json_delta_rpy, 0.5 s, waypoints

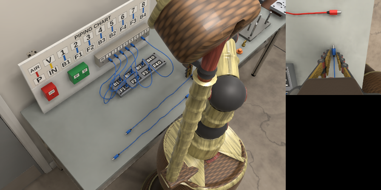R 444 -276 21, 2 -4 -100, -96 -27 0, 22. Base. Camera -272 497 1287, 48 -30 -83, -50 -87 2

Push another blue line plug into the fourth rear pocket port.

{"arm": {"position": {"x": -1.1, "y": 0.3, "z": -2.4}, "rotation": {"roll": -0.2, "pitch": 0.2, "yaw": 0.0}, "grip": 0.00}}
